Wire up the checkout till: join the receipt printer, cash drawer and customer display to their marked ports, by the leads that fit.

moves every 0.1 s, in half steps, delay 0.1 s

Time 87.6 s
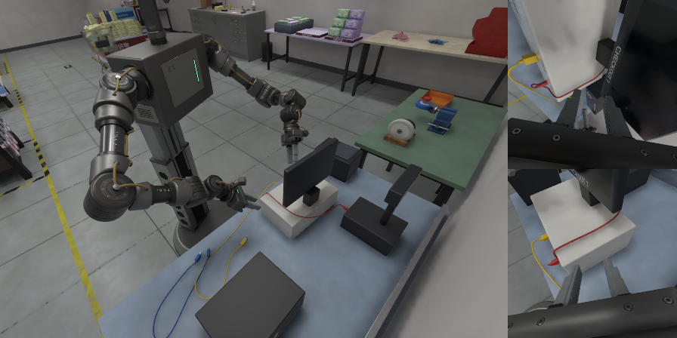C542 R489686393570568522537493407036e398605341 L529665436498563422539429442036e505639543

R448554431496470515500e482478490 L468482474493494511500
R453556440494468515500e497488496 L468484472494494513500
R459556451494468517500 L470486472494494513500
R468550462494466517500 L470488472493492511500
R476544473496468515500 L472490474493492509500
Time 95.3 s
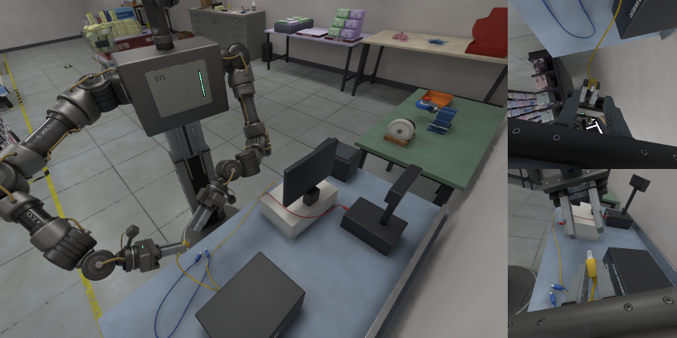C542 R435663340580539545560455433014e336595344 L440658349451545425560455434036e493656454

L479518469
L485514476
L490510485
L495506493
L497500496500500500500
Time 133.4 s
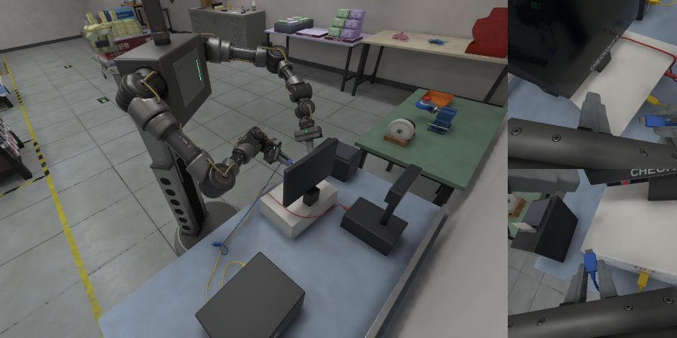C542 R531685457573568490465524409017e461640391 L552669443508570429414541530000e519594543

R512560527487534508500 L511550507499494506500
R507560519487534508500 L509550507501496504500
R504558514487534508500 L506550503501496504500
R501558508487532508500 L505550503499496504500
R501556504487530506500 L505550503
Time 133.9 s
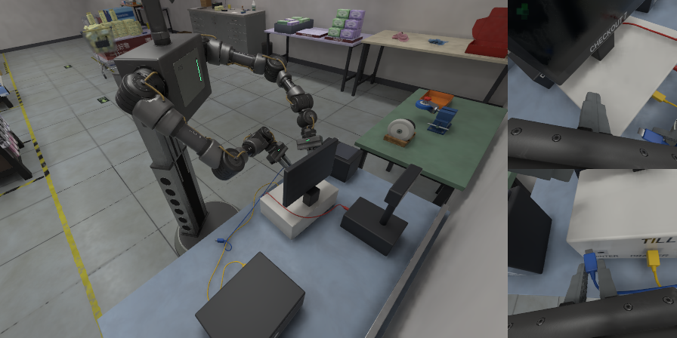C542 R533701462560570461438510422017e465644417 L555682444508570429411536526000e517603540

R500550500489528506500 L502546502
R498540498491522505500 L500536500
R495532497493518505500 L500528500
R498522498494514503500 L498522500
R498512500 L500512500
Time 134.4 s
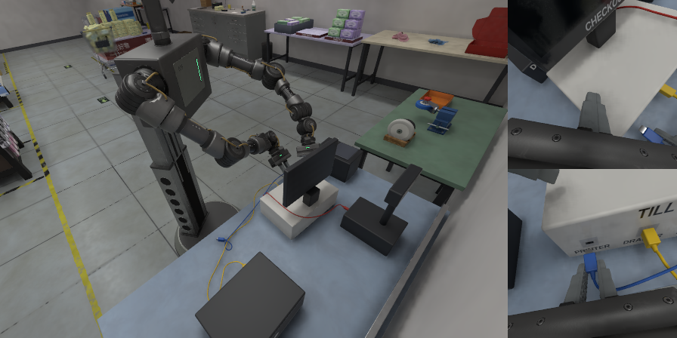C542 R532711462547568444423501436017e464645434 L555691445507570429410536526000e514610536

hold
hold
R500500498
hold
hold
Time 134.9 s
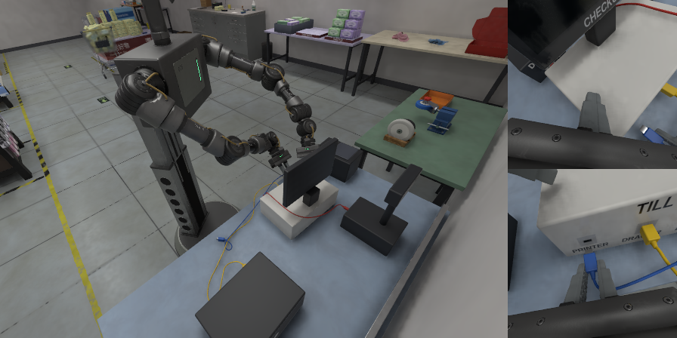C542 R532712462547568444423500436017e464645435 L555692445508570429410536526000e514610536

L500502500
L500508500
L500510500500500502500
hold
hold
L498500500
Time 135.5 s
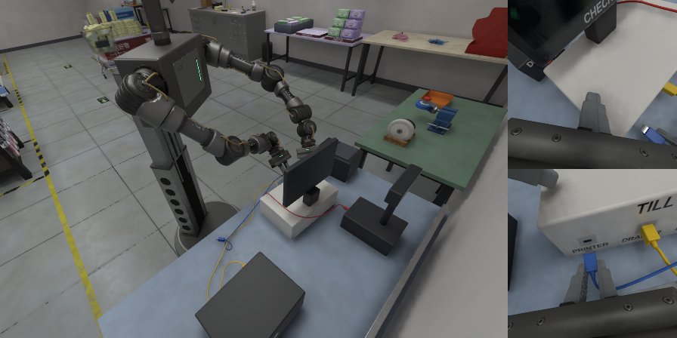C542 R532712462547568444423500436017e464645435 L555693445507570429410535526000e513611535

hold
R502500498 L500502500
R503500495 L500506500
R503500494 L500508498
R503500494500500502500 L500508498
R505500493 L500510498
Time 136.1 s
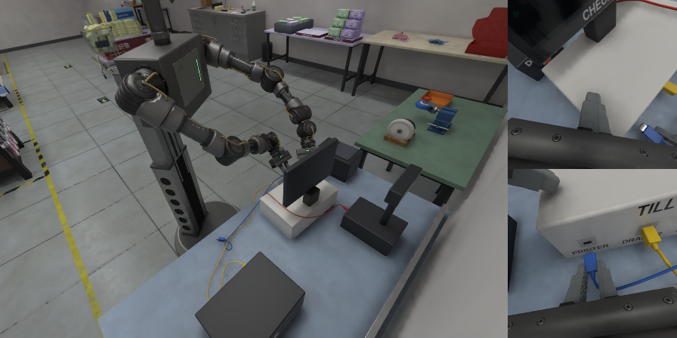C542 R533712461547569444423500436017e464645434 L555694445507570428410536526000e513612535

R507502491 L500514498
R509502491 L500518498
R509502491 L500522498
R511500490
R511502490
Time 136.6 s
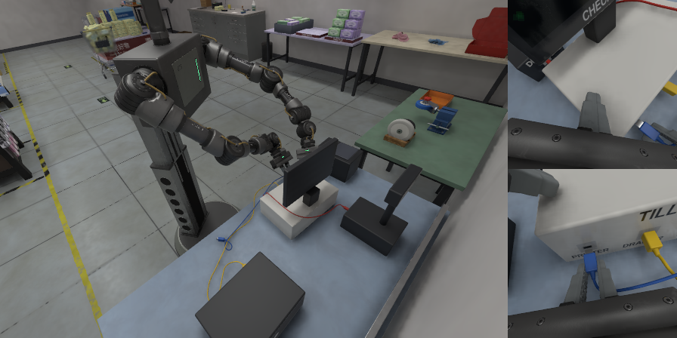C542 R534712459547568444423500436017e465644433 L555694445507569428410536525000e512613534

R511502490
R511502490
R511502488
R512502486
R514502484
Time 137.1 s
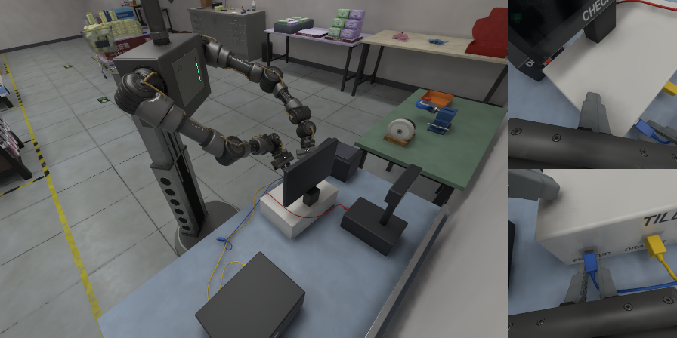C542 R535712458547569445423500436017e465644433 L555694445507569428410536525000e512613534

R515502480
R517502479
R519502475
R521502475
R519502475
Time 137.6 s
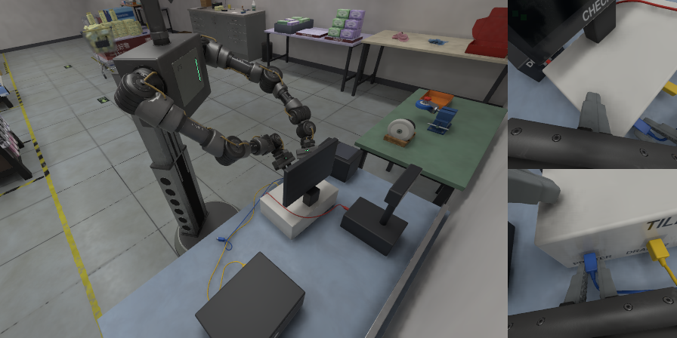C542 R537712457546570445423500436017e465644432 L555694445508568428410536525000e512613534

R520502473
hold
hold
R508502487
R498502498
R496502501
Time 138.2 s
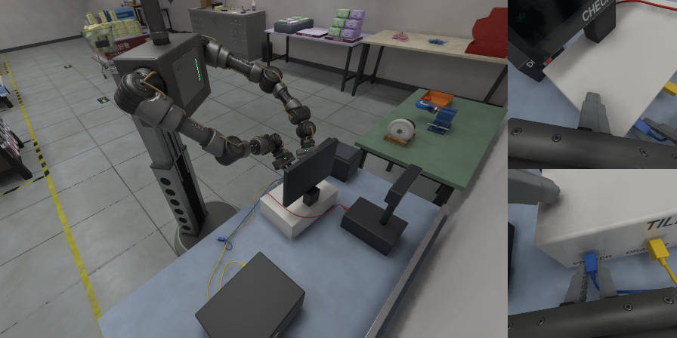C542 R537712457546569445423500436017e465644432 L555694445507568428410536525000e513613535

hold
L500522498
hold
hold
R502502498500500500500
hold
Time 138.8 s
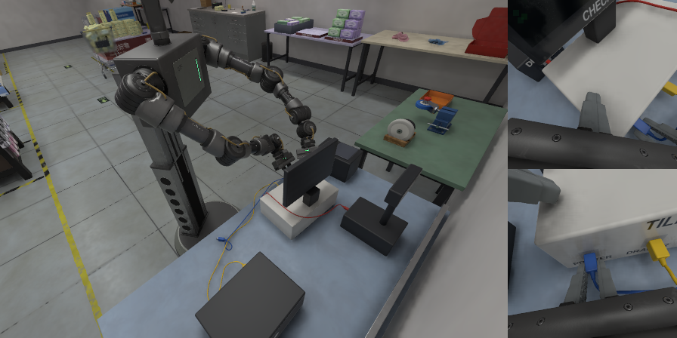C542 R537712457547568445424500435017e465644432 L555694445507569428410536525000e513613535

hold
hold
R504502497
hold
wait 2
R504502497500500500519
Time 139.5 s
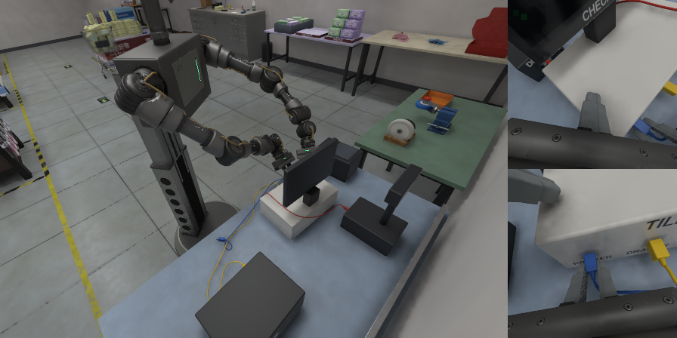C542 R537712457547569445424500435017e465644432 L555694445507569428410536525000e513613535

hold
hold
R502504500
R500502502
R495494507504496501500 L499514504
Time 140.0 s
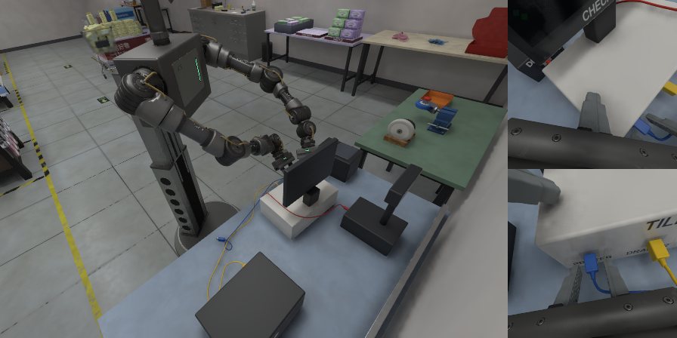C542 R536712457547568445424500435036e465644432 L555694445507569428410536525000e513613535

R488482512510492503500 L497504508502502500500
R477472509514488502500 L496490515
R467466509518484499500 L493476521502504500500
R455466498520482499500 L493462519500504498500
R448470487520482501500 L490462516498504498500
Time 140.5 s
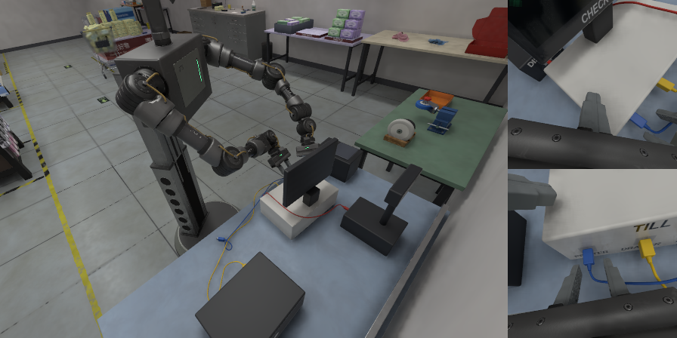C542 R530705459553575460432509427036e461648416 L554690448506569428411537528000e515609541

R438472472520482501500 L489464512498506498500
R430476461520482501500 L488466512498506500536
R420482451520482501500 L488468512498506500500
R413486443520482501500 L485468510
R411490438518484501500 L485472510498504498500
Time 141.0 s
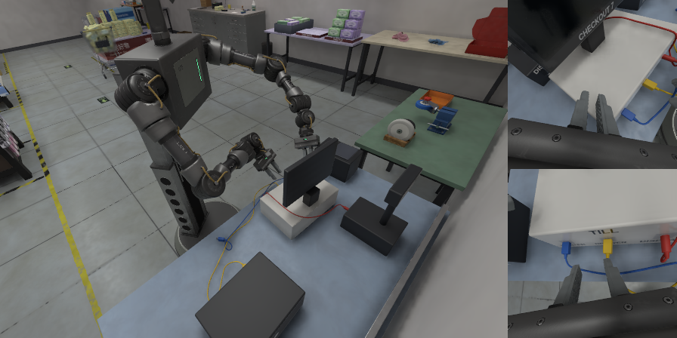C542 R511698449556581484444523420036e441654390 L551681451503568426413538531028e518603549

R410492436516486502500 L487472506498506498500
R414496433514486500500 L487476506
R416496433512486500500e369496431 L484476504498504500500
R418496431510488499500e368484438 L482478504498504498500
R415496429506490499500e383462428 L482478504498504498500
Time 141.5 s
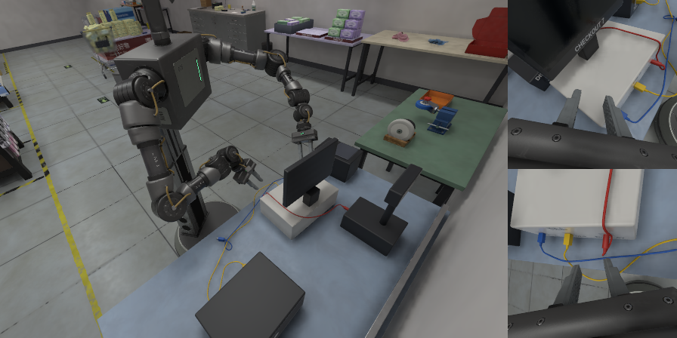C542 R488696431557582501455533417036e408655371 L547674453501566425414539533036e519599554

R417494425502490498500e400440419 L480478503498506500500
R418496423500490498500e397432428 L480478501498506500500
R420498422497490496500e389432443 L478478499498504498500
R422498422493492495500e391432459 L473476498498504498500
R422498422487494492500e399434472 L471478498498506500500
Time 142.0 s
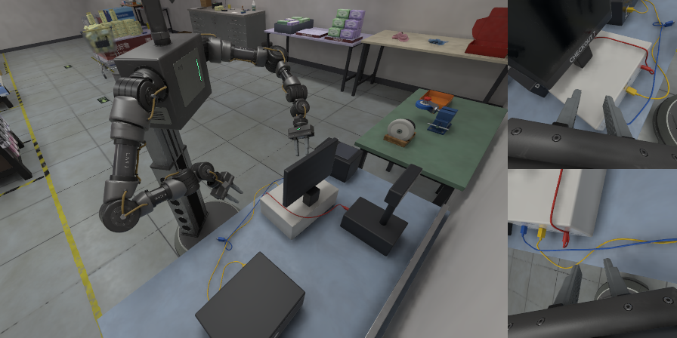C542 R467695411559580506463533413036e380637354 L541668453499565424416541536036e519595558

R426500421482494490500e408436480 L469478496498506500500
R430504417479494491500e414440490 L467480495498506498500
R436510418474496489500e425452498 L465480493498506498500
R438520418470496488500 L456478488496508499500
R445530421468496486500 L447478485496508499500
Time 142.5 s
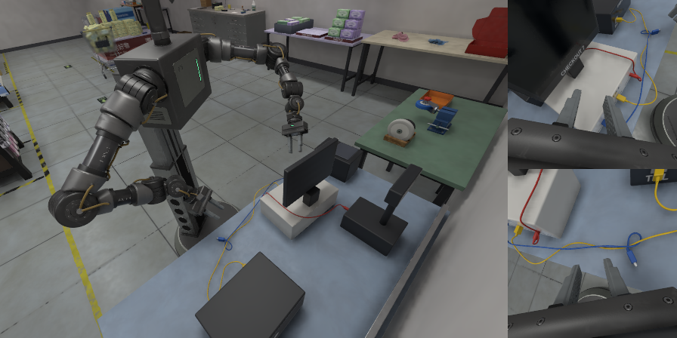C542 R449697390566575494471519406036e361622350 L532663451495563423419543540036e520593560

R461540437468496486500 L448480487496508499500
R480544458472498488500 L456484490498508498500
R497544476479498491500 L466488491498508500500
R505536489485498494500 L477492493498506500500
R503522495 L487496496
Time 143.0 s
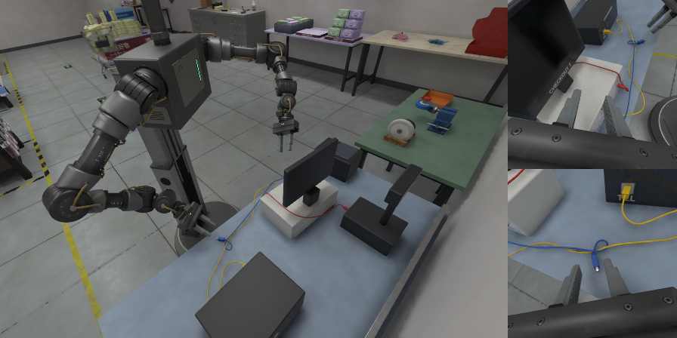C542 R444707380574565481475499403036e353627358 L521659448490561421422545544036e520592560

R500508500498500498500
R500500500
hold
hold
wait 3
R510518499500492500494
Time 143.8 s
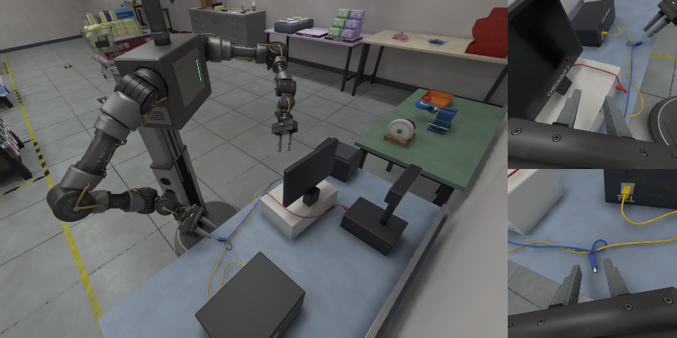C542 R444707379574564480475499403036e353628359 L521659448490561421422545544036e520592560

R518536498502486500500
R520544495502488500500 L500502498
R514542496
R508532499
R504520499
